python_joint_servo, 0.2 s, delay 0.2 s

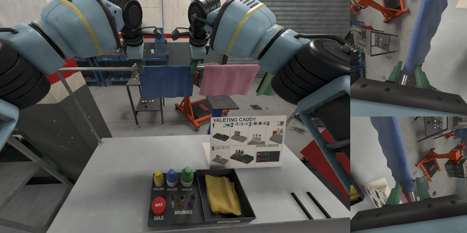R joints 118 11 -85 50 -99 87 -50, 651 -114 1303, 49 -1 -87, 87 0 49, 37. L joints 121 11 -90 50 86 -85 130, 652 113 1306, 50 0 -87, -87 0 -50, 35. Torso joints 516. Base. Camera 99 -4 1454, 79 -4 -62, -5 -100 0
right.servo_j([2.066, 0.187, -1.488, 0.878, -1.727, 1.520, -0.879])
right.gripper.move(0.037)
left.servo_j([2.107, 0.184, -1.578, 0.873, 1.497, -1.476, 2.264])
left.gripper.move(0.035)
torso.move(0.516)
base.move(0.000, 0.000, 0.000)

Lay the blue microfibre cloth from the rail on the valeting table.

right.servo_j([2.066, 0.187, -1.488, 0.881, -1.728, 1.519, -0.876])
right.gripper.move(0.031)
left.servo_j([2.107, 0.183, -1.578, 0.870, 1.498, -1.476, 2.263])
left.gripper.move(0.029)
